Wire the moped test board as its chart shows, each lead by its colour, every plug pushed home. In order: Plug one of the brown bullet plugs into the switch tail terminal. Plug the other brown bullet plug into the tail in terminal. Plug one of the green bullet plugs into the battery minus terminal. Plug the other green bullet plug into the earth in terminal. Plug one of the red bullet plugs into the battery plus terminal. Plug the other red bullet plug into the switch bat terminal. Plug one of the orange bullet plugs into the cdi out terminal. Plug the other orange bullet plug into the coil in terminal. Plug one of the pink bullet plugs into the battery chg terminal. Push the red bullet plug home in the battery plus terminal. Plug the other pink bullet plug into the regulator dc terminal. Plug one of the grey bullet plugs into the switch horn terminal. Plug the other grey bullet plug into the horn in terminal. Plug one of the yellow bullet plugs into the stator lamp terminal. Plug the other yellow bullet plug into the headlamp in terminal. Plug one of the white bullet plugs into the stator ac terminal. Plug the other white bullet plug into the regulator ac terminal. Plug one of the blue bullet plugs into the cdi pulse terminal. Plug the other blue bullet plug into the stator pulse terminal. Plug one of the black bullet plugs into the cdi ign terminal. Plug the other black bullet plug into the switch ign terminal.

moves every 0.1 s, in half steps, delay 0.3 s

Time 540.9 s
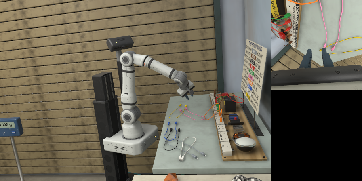C514 R574646725527575561414547481026e478565723

R495576570512512542500
R498566545507506525500
R498548523
R501530512
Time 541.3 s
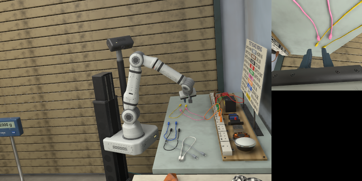C514 R572658743505571570401510496026e492568722

R500512504
R500504500
hold
hold
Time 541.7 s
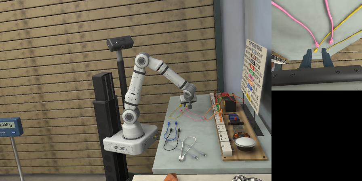C514 R572669750499570572400499499026e501570721

R501510527500496500495
R502520549498490499500
R502526549497488501500
R499526532497488501500
R499524517
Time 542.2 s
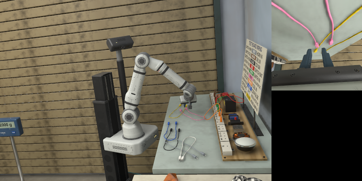C514 R572670751498570572400500498026e502570722

R500518509
R501510503
R499504502500500500479
hold
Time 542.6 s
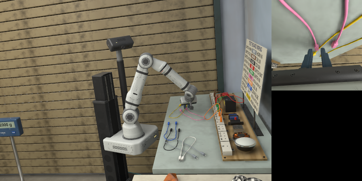C514 R572676759492571570400499490021e507572724

R500500500
hold
hold
hold
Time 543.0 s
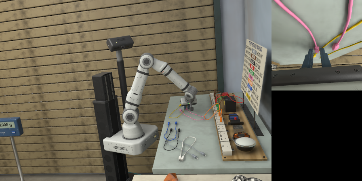C514 R572677760492571570400499490014e508573724

R500498500
R501484498
R503462497499498497500
R511432490492494492500
R520412478482486486500
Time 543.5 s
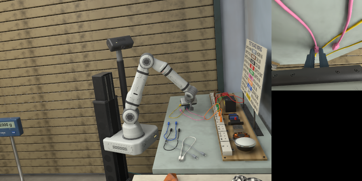C514 R572677760492571570400499490011e508573724

R535408465467476475500
R549420454456470465500
R558436449450466460500
R560450448451466458500
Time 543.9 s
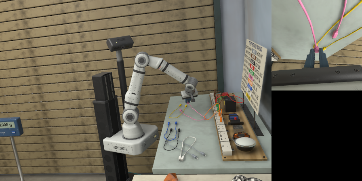C514 R575662756493577563402505483011e500570725

R560462448450466460500
R563470447448466460500
R565476446449464458500
R567482447451464458500
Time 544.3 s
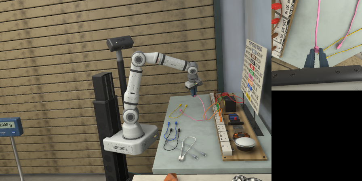C514 R588649746507594533413522455011e494568727

R571490444451466458500
R574498441448466460500
R577510440450466460500
R575522444452468461500
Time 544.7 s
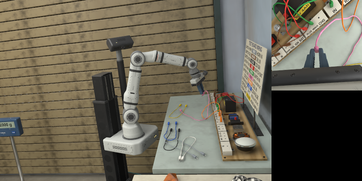C514 R601645734530595503436523427011e493568729

R564538454460474467500
R549552469469478476500
R530562481480486485500
R515564491491492491500
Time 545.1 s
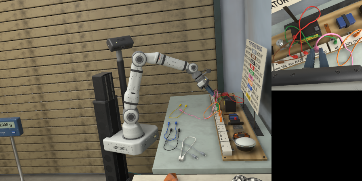C514 R617647723557580482460508409011e495568729

R501550498
R491536500
R482518501
R477508503
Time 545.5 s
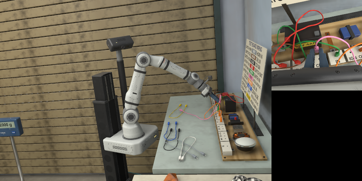C514 R623657720567571479469501405011e502570729

R483500503
hold
hold
hold
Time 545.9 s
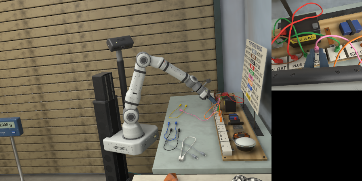C514 R620662720567571479469501405011e502570729

R500500500
R501502498
R501506498
R500508500
R500510500498500499500
R500510500
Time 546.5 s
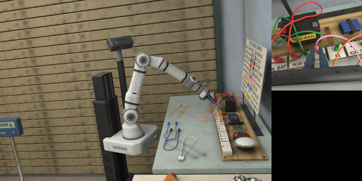C514 R619662720567571479469501405011e501570729

R500512500
R500518500
R500522500
R502502501500500500500
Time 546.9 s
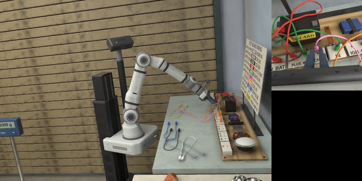C514 R619664720568571478469500405011e502570729

R500502500501500503500
hold
hold
hold
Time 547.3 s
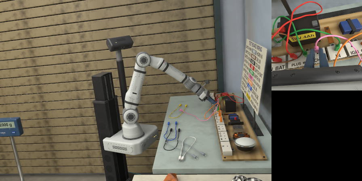C514 R619664720569569478469500405011e502570729

hold
R498502499501500503500
R499498497502500505500
R499494497501502507500
R501490498502500510500
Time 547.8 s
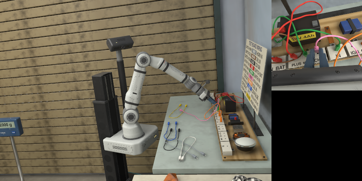C514 R619664720568570479469501405011e502570729

R503490499502500510500
R503496499503500512500
R499498502505500513500
R495500502505498513500
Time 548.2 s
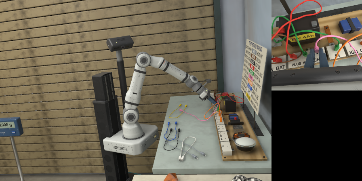C514 R619663720564574479469500405011e502570729

R490504502504498511500
R495508502502500505500
R499510502
R500512500
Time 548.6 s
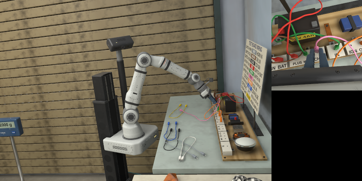C514 R619662720557580482469500405011e503571728

R500514500
R500518500
R500522500
R500502500501500503500
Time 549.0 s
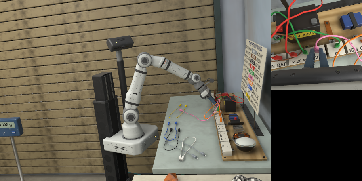C514 R619664720556581482469500405011e504571728

hold
hold
hold
hold
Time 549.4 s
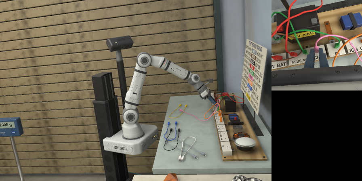C514 R618664720557580482469501405011e504571728

hold
R498500499
R498496499
R498492499
R502492501
R506496501
R506504501
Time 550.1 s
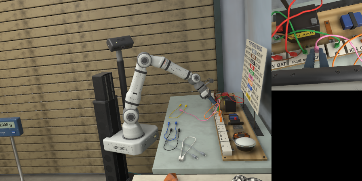C514 R618663720556581483469501405011e504571728

R503508499
R498512499
R498512499
R500514500
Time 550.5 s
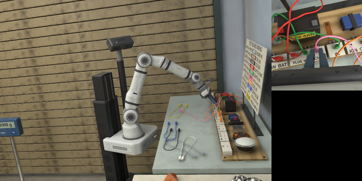C514 R619663720556581483469501405011e504571728

R500520500
R500524500
R500502500
hold
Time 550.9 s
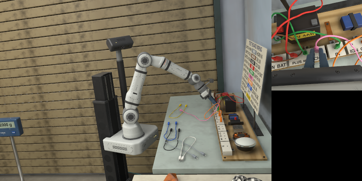C514 R619664720557580482469501405011e504571728

R500502500501500503500
hold
hold
hold
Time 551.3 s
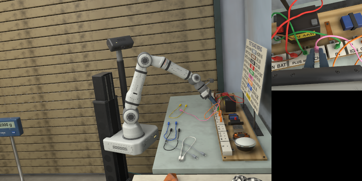C514 R619664720556581483469501405011e504571728

R498500499498500499500
R496494500497500497500
R496490500497500492500
R497492501497500488500
R497498501495500487500
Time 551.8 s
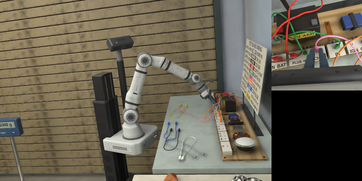C514 R619664720557580482469501405011e504571728

R501500498495502487500
R502502496497502488500
R503506499499500493500
R500510500
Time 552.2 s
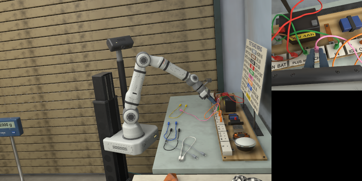C514 R618662720562576480469500405011e502570729

R500512500
R500512500
R498512499
R498514499
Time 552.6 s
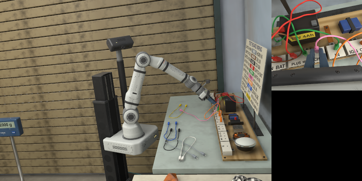C514 R619664720566572479469501405011e502570729

R501518498
R501522498
R501520498
R503524499
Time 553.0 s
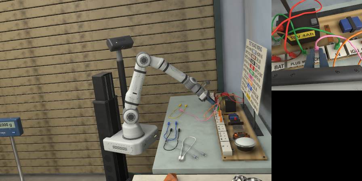C514 R619665720567571479469501405011e502570729

R503528497
R503532497
R505534498
R506532496
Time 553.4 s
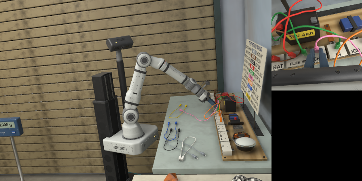C514 R619666720568571479469501405011e503571729

R506538496
R506542496
R504504500500500500500
R503502499500500504500
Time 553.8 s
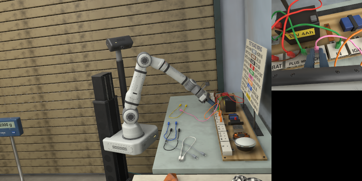C514 R619667720568570479469501405011e504571729

hold
hold
hold
hold
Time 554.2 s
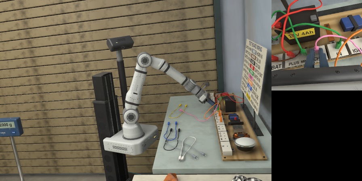C514 R619668720568570478469501405011e504571729

R501502498500500500510
R501504498501500503508
hold
hold
R498498499
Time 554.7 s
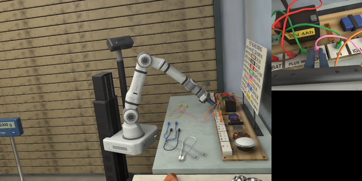C514 R619668720568570479469501405011e504571729

R490494502
R475486507
R466478518
R465476526
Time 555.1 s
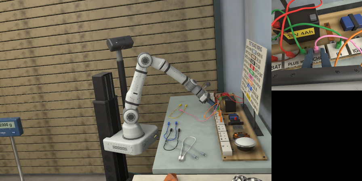C514 R619668720567571479469501405019e504571729

R477482538499498502500
R493486551499496502500
R510492561499494502500
R523498562499494502500
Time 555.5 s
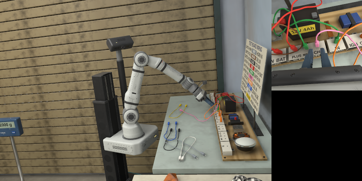C514 R614665722567571479469501405019e498569730

R533506545500494500500
R538514523
R538518504
R535518496
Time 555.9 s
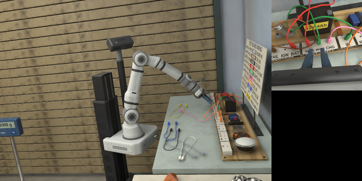C514 R614662734567572481473499404019e498569733

R525514493
R516508494
R508506497
hold
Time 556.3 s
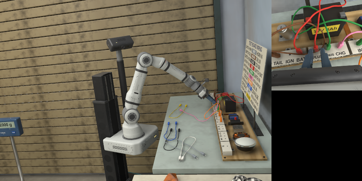C514 R622666737567572482474500403019e506572734

hold
R498498499500500500481
hold
hold
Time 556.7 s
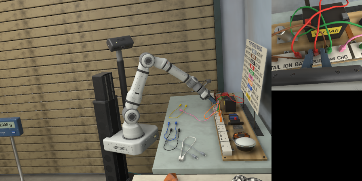C514 R624667736567572482474500403019e508573734

hold
hold
hold
hold
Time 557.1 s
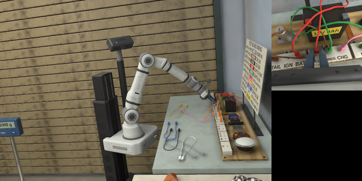C514 R624667736567572482474500403011e508573734

R499506497
R499512497
R499518497499508502500
R499522497501518503500
R501524498500528504500
R501526498500536504500
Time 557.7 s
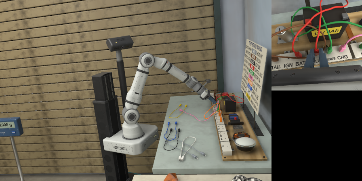C514 R624667736568571482474500403011e508573734

R499526497502540505500
R499528497503538503500
R499528497502538505500
R499528497502536505500
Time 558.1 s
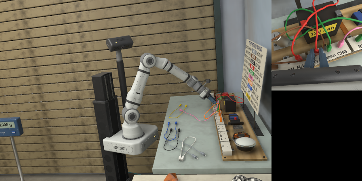C514 R624667736563570467454500411011e511574737

R499528497504528506500
hold
R501526498504490506500
R501526498502472505500
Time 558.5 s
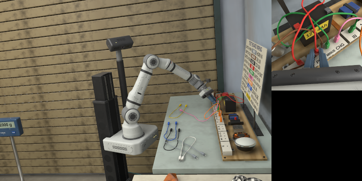C514 R624667736553570452433500426011e516577741

R501526498502462505500
R501528498502462505500
R501528498502466505500
R501528498502472505500
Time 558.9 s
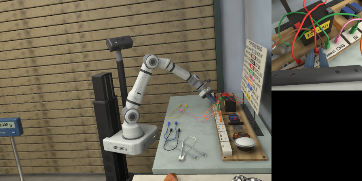C514 R624667736558570458441500419011e515577741

R501528498501484507500
hold
hold
R501526498
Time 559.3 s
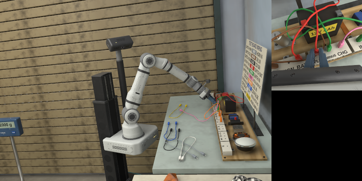C514 R624667736566570473460501408011e510574737

R501514498
R501502498
R499496497
R499488497
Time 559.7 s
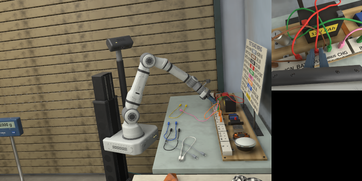C514 R624667736565571473461500408011e510574736

R499478497
R498472499
R498470499
R500484500
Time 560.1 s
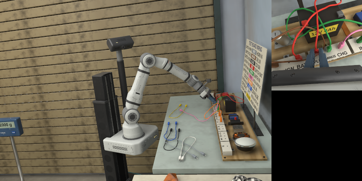C514 R624667736563573474461500408011e509574736

hold
R500496500
hold
hold
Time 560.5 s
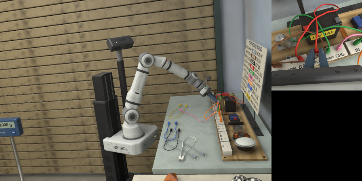C514 R624662736564572473461500408011e507573736

R502508501
R504514500
R504514502
R497506501
R479502504
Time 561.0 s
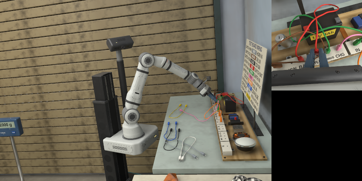C514 R624662736564572473461500408011e508573736

R464500508
R459498508
R464500506
R479502504
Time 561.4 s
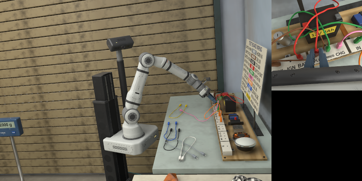C514 R622664737564572473461500408011e507573736

R495500502
R519498495
R539494491
R541494492
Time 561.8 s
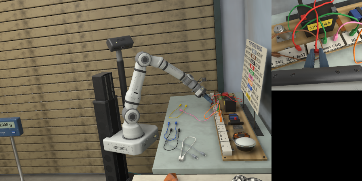C514 R616664738564572473461500408011e502571736

R531496494
R517496497
hold
hold
